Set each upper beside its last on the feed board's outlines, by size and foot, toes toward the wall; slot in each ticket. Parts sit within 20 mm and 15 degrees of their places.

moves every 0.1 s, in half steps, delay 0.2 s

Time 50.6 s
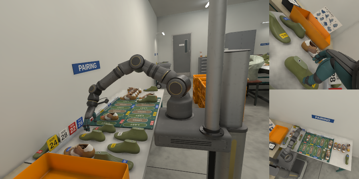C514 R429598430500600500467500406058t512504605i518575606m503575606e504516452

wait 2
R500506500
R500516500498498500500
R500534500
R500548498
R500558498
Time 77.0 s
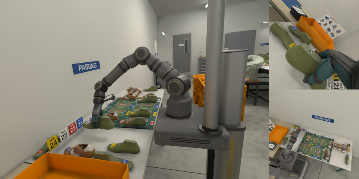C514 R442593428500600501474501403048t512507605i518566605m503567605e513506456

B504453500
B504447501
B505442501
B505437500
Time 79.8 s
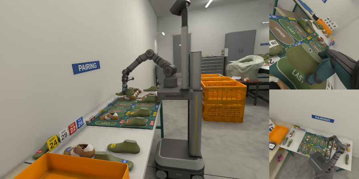C514 R469593581500600500474500403048t513507605i518566605m503567605e540506609

hold
R502506501
R504518501498500500500
R507540502
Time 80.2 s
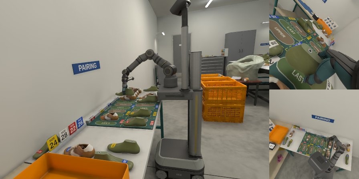C514 R469593581500600501474501403048t512507605i518566605m503567605e540506609

R505558503
R504568501498500500500
R502568500
R502560500
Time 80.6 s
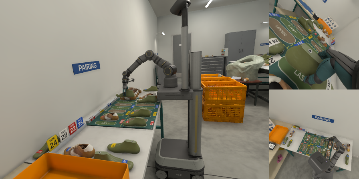C514 R470599581500600500474500403048t512507605i518566605m503567605e538508611

R500548502
R500534502
R500520502t503527496i499484497
R502510500
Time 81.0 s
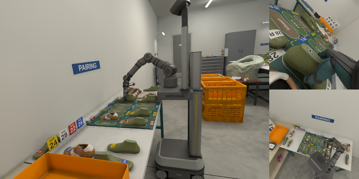C514 R470609581500600499474499403048t512507605i518566605m503567605e535514613

hold
hold
hold
hold
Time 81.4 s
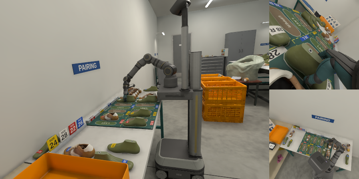C514 R470612581500600499474499403048t512507605i518566605m503567605e534516613

Rt501514499i500492499m500495499
Rt499500500i500499500m500499500
Rt500499500i500501500m500501500
R499498502t500499500i500502500m500502500
R499492502t500499500i500502500m500502500
R500480500t500498500i500503500m500503500
R500456500t500493500i500510500m500509500
R500434502t500492500i500512500m500512500
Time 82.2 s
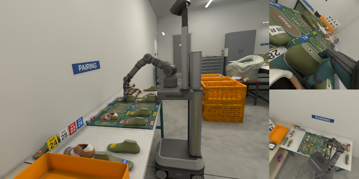C514 R470612581500600499474499403053t512504605i518569605m503570605e534516613

R503412512t500495500
R507402527
R515406552500502500500
R521420579i500501500
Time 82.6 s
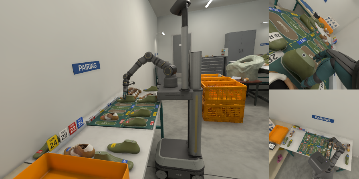C514 R470603582499600499474499403072t512496605i518580605m503581605e537511612

R527444603500504498500
R529466619500504498500
R531486626500504498500
R531502628502504500500
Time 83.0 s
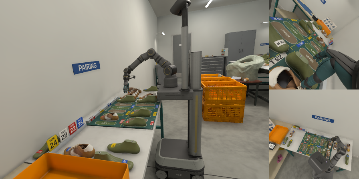C514 R473589592499600499473499404073t512496605i518582605m503582605e545504613

R532522622502504500500
R530538614502504500500
R524552589
R517560562
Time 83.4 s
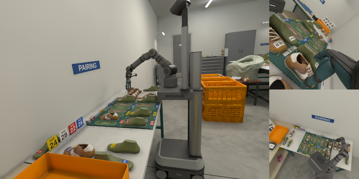C514 R478589612500600500471500404073t512496605i518582605m503582605e549505619

R509554535
R504540517
R502524508
hold
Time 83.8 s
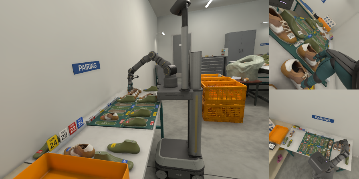C514 R481597624500600500470500405073t512496605i518582605m503582605e548511624

hold
hold
hold
R500508498
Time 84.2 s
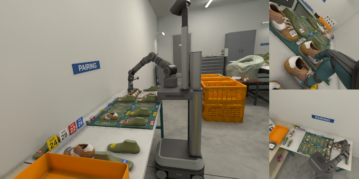C514 R481600625500600500470500405073t512496605i518582605m503582605e548513625

R500520498500502500500
R500538498
R500552498
R500556500
R498550500
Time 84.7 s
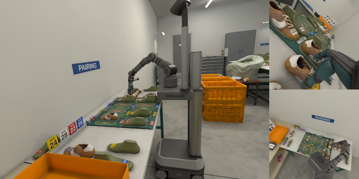C514 R481604624500600500469500405073t512496605i518582605m503582605e547514626

R498538500
R500526500
R500514500
hold
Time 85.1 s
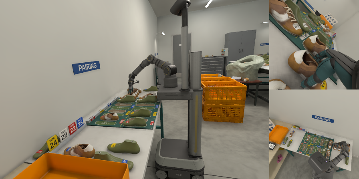C514 R481612624500600500469500405073t512496605i518582605m503582605e545519627

R500502500
hold
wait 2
Rt501502500i500497500m500497500
Rt501505500i500495500m500495500
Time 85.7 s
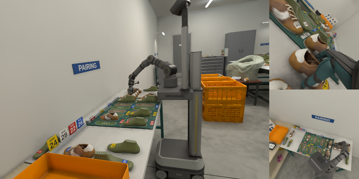C514 R481613624500600500469500405073t512496605i518582605m503582605e545520628

Rm500495500
Rt500504500i500496500m500495500
Rt500504500i500495500m500495500
Rt500504500m500495500
Rt500504500i500496500m500495500
